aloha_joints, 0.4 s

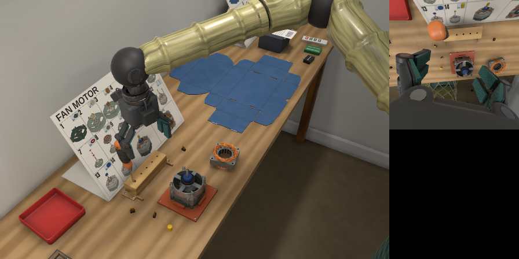R joints 105 48 70 103 -80 -84 -105, 736 -237 222, -6 -4 -100, -38 -92 6, 101. Torso joints 698. Camera 277 323 921, 36 -64 -68, -87 -50 0
[1.840, 0.831, 1.225, 1.800, -1.403, -1.459, -1.828, 0.90, 0.698]

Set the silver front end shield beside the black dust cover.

[1.824, 0.942, 1.155, 1.970, -1.498, -1.356, -1.173, 0.90, 0.698]
